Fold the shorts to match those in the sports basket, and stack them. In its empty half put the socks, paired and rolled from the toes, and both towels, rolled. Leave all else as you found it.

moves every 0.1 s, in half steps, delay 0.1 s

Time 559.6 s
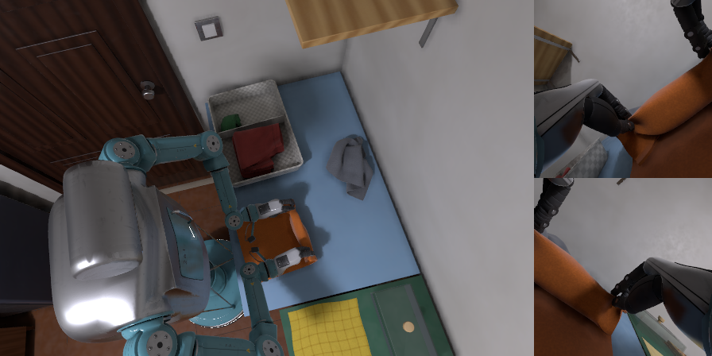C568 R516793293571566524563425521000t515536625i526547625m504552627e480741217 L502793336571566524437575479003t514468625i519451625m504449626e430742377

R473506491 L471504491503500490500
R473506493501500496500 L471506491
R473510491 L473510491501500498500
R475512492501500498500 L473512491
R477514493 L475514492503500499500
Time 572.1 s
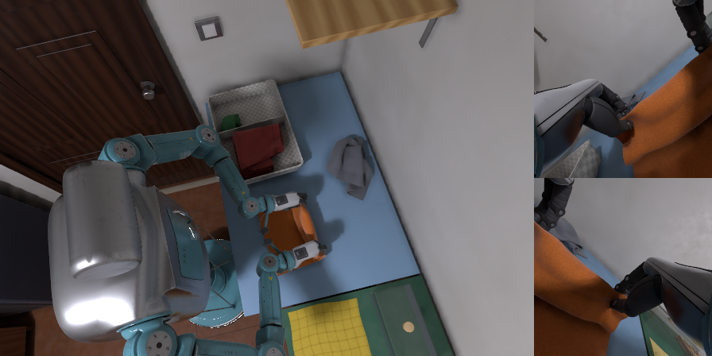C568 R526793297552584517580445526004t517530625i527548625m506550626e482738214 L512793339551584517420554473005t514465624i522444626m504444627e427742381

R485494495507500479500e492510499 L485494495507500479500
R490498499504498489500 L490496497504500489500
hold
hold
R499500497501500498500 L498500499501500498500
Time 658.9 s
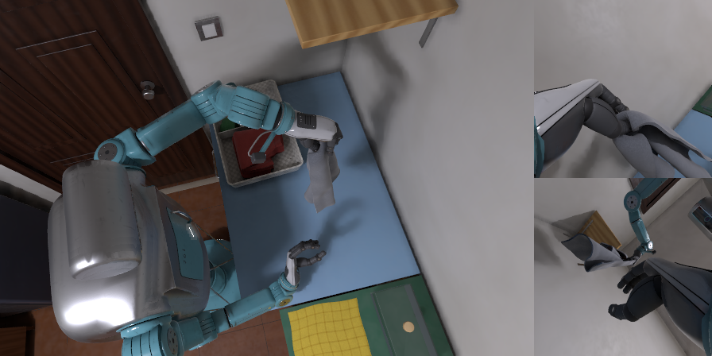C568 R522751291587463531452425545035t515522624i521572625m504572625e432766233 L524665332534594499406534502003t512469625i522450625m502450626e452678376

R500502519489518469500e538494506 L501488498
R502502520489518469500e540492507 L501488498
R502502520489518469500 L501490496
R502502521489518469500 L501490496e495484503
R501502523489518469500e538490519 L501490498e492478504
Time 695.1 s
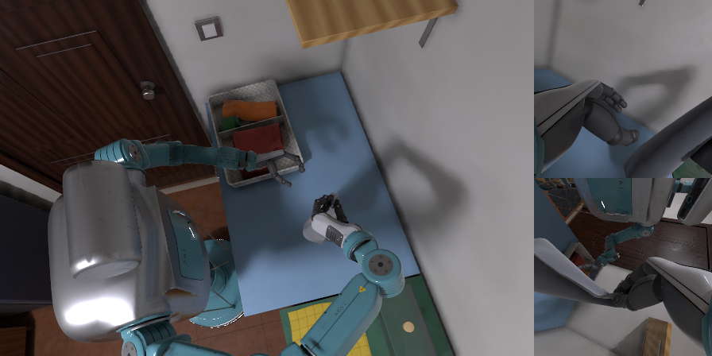C568 R526685306520558579403501524000t514538625i522553626m504550626e490655217 L506742347570534438434499425050t515485624i521420625m504420625e393757379

hold
hold
hold
hold
hold
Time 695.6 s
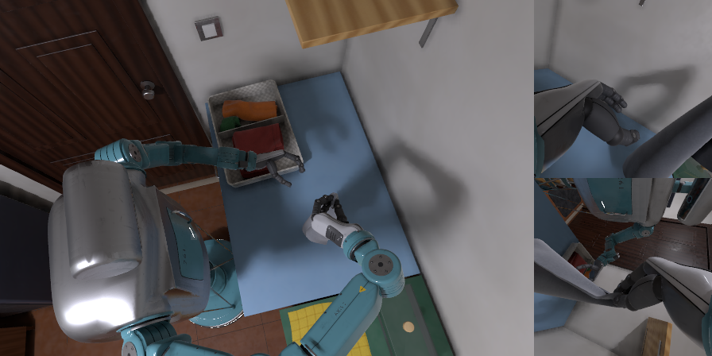C568 R526685306520558579403501524000t514538625i522553626m504550626e490655217 L506742347570534438434499425050t515485624i521420625m504420625e393757379

hold
R502500501502504501500 L496500499500498500500
R502500501503512499500 L494500498500496500500
R504498501505520497500e493502464 L490500497501494498500
R503498503506526496500 L489498494501494498500
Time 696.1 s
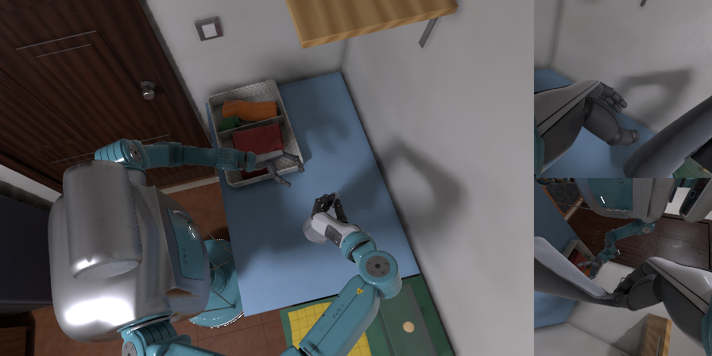C568 R527685306527556578405501532000t514538625i522553626m504550626e489655213 L505742347572534439436500423050t515485624i521420625m504420625e392758377

R503498503506528494500 L487500494500494500500
R503498503506528494500 L489500494500492500500
R505498504506528496500 L489498494500492500500
R505498504506528496500 L490498493500492500500
R505498504506530494500 L490500493500492500500
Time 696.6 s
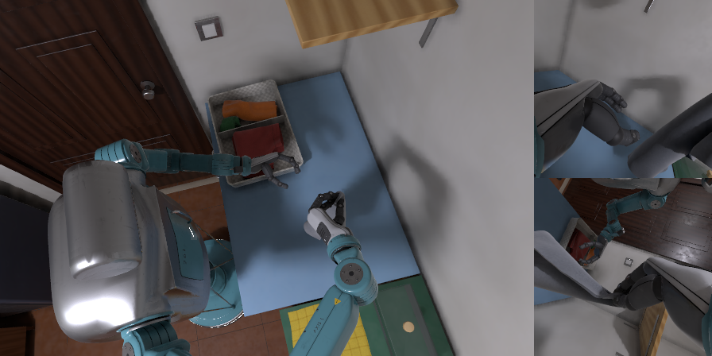C568 R529684307549550572416503555000t514538625i521552626m504550626e485652204 L502742346576534444441500419050t515485624i521420625m504420625e390761372

R503500503506530494500 L490500493500492500500
R501500504506528496500 L489498494500492500500
R503500505506528496500 L489498494500492500500
R504500506506528494500 L492498493500492500500
R503500505506528494500 L492498493500494500500
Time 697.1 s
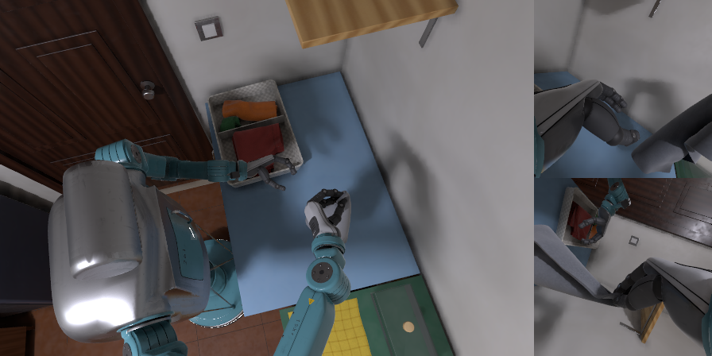C568 R531684307567544560432503573000t514538625i521552626m504550626e481649201 L500742344579534450446500416050t515485624i521420625m504420625e388763366

R501500504506528496500 L492500493500494500500
R501500504506528496500 L492498493500492500500
R501500504506530494500 L492498493500492500500
R501500504506530494500 L494498492500492500500
R501502504506528496500 L494500492500492500500
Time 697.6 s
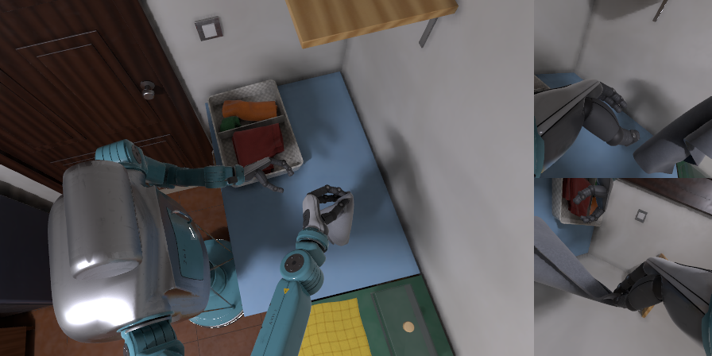C568 R532684308582538543454501589000t514538625i521551626m504550626e477643203 L498741343583534455452500412050t515485624i521420625m504420625e387765360

R499502504506528496500 L494500494500492500500e497502484
R498500506502530494500e486474536 L494498494502492501500e499500491
R498500506499530491500 L494498492500492500500e502500492
R498502506499528491500e490480543 L494498492500492500500e504502493
R498502508498528493500e494484544 L496498492500492500500e504502493
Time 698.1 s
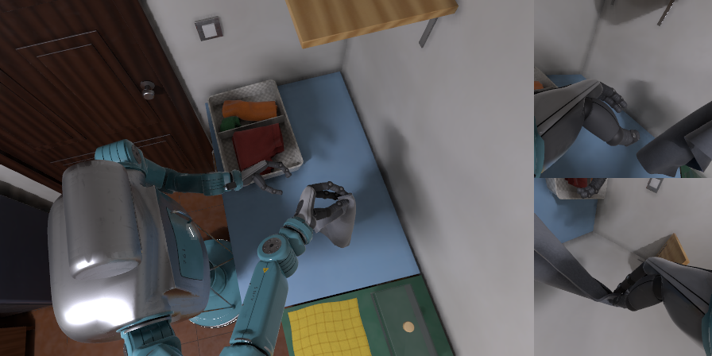C568 R532684308593532520478501598000t514538625i521551626m504550626e473636212 L496741341586534461459500409050t515485624i521420625m504420625e387765356

R498500508498530493500e497488547 L497498491500492500500e506502494
R498502508496530492500e501494549 L495498490500492500500e506502494
R497504510496528492500e505498550 L495498488500492500500e507502492
R497502510498528493500e507502551 L497498489500492500500e509500492
R499502510498528493500e510508554 L497500489500492500500e509500492
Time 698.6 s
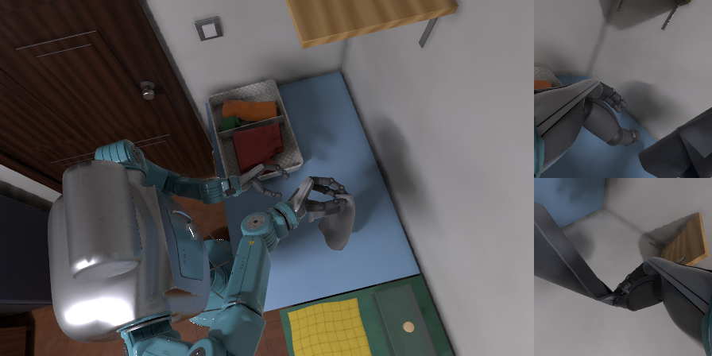C568 R532684309596526495504504600000t514538625i521551626m504550626e473633224 L495740338588534468466500406050t515485624i521420625m504420625e388766354

R498502512498530493500e512514554 L497498489500492500500e511502493
R498502512499530491500e513518557 L497498489500492500500e513502492
R498504512499528491500e514520555 L498498487500492500500e513500492
R498504512498528493500e514524555 L499498485500492500500e513500492
R498502512498528493500e513528557 L499498485500492500500e515500492
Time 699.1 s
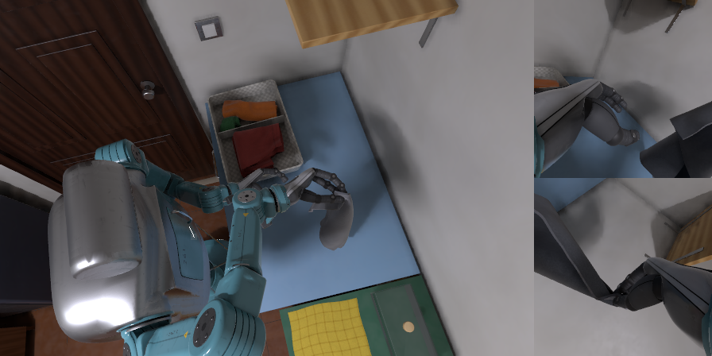C568 R531685311593519469530504595000t514538625i521551626m504550626e476637238 L495740336591534475473500404050t515485624i521420625m504420625e391766352

R500504515498528493500e513532557 L500498487500492500500e517500493
R500504515496528492500e513536559 L500498487500492500500e517498493
R500504515497530491500e511540558 L499498485500492500500e518498491
R498504514499530491500e509542557 L499498485500492500500e518498489
R498504514498528493500e508544555 L501498484500492500500e520498490
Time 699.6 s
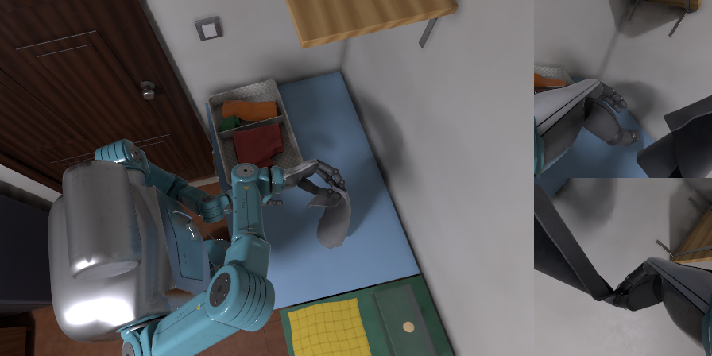C568 R530685314583513445555503584000t514538625i521550626m504550626e479645253 L495739332592534482480501402050t515485624i521420625m504420625e395766349

R500504513498528493500e504546554 L501498484500492500500e520498490
R500504513497528491500e499546554 L501498484500492500500
R500504513497528491500e498550552 L500498485499494502500
R500504513498522493500e497542543 L502498488499494502500e514498488
R499504508499516496500e495530530 L501498490500496500500e516498497
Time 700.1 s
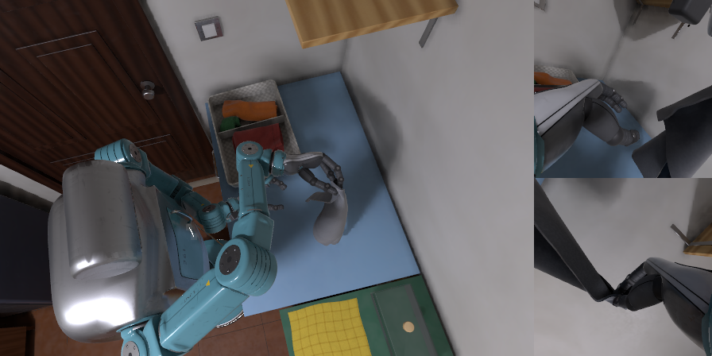C568 R530686317566506425575500566000t513538625i521550625m504550626e480660269 L495739328593534489488500401050t515485624i521420625m504420625e401765345

R499502504499508497500e497516516 Le510498501
hold
hold
hold
hold
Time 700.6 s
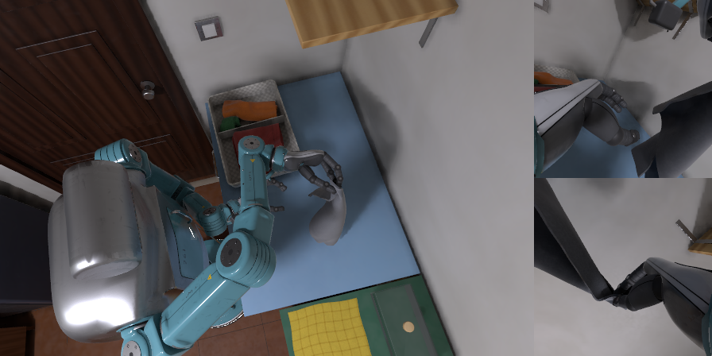C568 R529687317563505422578500563000t513538625i521550625m504550626e479662271 L495739327593534489489500401050t515485624i521420625m504420625e402765345

hold
hold
hold
hold
hold
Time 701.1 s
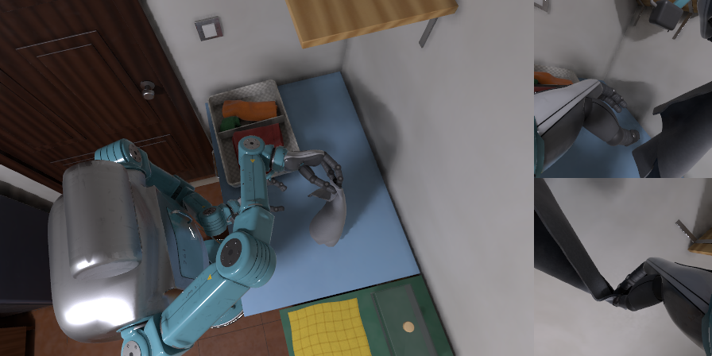C568 R529687317563505423578500563000t513538625i521550625m504550626e479662271 L495739328593534489489500401050t515485624i521420625m504420625e402765345

hold
hold
hold
hold
hold
